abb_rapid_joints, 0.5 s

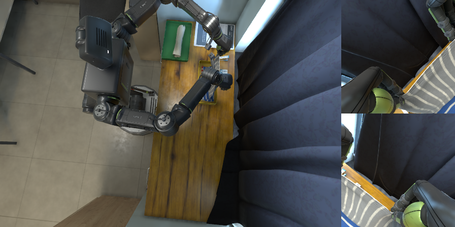R joints 109 12 -103 71 -96 60 -121, 618 25 1013, -2 14 -99, 99 13 0, 0, tips 14 42 124, 21 49 125, 3 52 127, -12 47 122, -27 49 109. L joints 111 41 -107 85 84 -58 35, 616 208 1005, 2 4 -100, -98 21 -1, 0, tips 14 -43 124, 21 -52 126, 4 -49 124, -13 -46 122, -28 -49 110. Torso joints 355. Base. Camera 367 -360 1922, -2 20 -98, 100 8 0
T_ROB_R: MoveAbsJ [108.8,11.8,-102.9,70.6,-96.0,59.6,-120.5], vmax, fine, tool0;
T_ROB_R: g_MoveTo 0.0;
T_ROB_R: Set_thumb [13.8,41.8,124.3];
T_ROB_R: Set_index [20.7,49.5,125.3];
T_ROB_R: Set_middle [3.4,51.5,126.9];
T_ROB_R: Set_ring [-12.2,47.3,122.0];
T_ROB_R: Set_little [-27.5,49.0,109.1];
T_ROB_L: MoveAbsJ [111.4,41.3,-106.6,84.7,83.5,-58.0,34.7], vmax, fine, tool0;
T_ROB_L: g_MoveTo 0.0;
T_ROB_L: Set_thumb [14.5,-42.8,124.4];
T_ROB_L: Set_index [21.3,-52.3,126.3];
T_ROB_L: Set_middle [4.3,-49.0,124.2];
T_ROB_L: Set_ring [-13.0,-46.5,121.7];
T_ROB_L: Set_little [-27.7,-49.3,109.5];
Set_torso [354.9];
Set_base [0.0,0.0,0.0];

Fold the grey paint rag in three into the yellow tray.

T_ROB_R: MoveAbsJ [108.1,8.0,-100.9,59.8,-92.7,60.8,-128.7], vmax, fine, tool0;
T_ROB_R: Set_thumb [17.4,63.3,114.3];
T_ROB_R: Set_index [19.6,36.4,119.3];
T_ROB_R: Set_middle [4.5,43.1,122.2];
T_ROB_R: Set_ring [-12.2,48.1,122.0];
T_ROB_R: Set_little [-27.2,49.2,109.1];
T_ROB_L: MoveAbsJ [110.8,37.1,-104.4,75.4,87.0,-59.4,28.4], vmax, fine, tool0;
T_ROB_L: Set_thumb [17.8,-65.2,114.6];
T_ROB_L: Set_index [19.4,-37.4,120.0];
T_ROB_L: Set_middle [4.6,-44.4,122.7];
T_ROB_L: Set_ring [-13.0,-46.4,121.7];
Set_base [0.1,0.0,0.0];
